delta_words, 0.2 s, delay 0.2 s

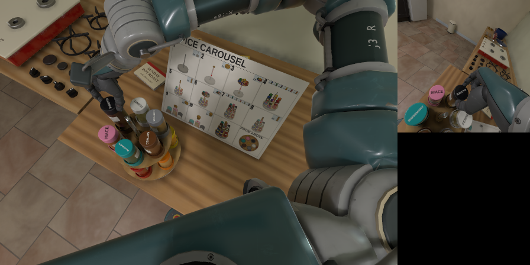R -213 368 243, -9 98 -19, -92 -1 40, 22, tips 15 20 124, 15 71 125, 7 45 63, -10 42 56, -22 42 51. Base. Head -17 66. Camera 648, 0 91 41, 100 0 0

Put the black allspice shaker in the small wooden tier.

R left 3 down 21 away 1 close 15t502522495i503479494m500500500r500499501l501500500 B500500500 E501500
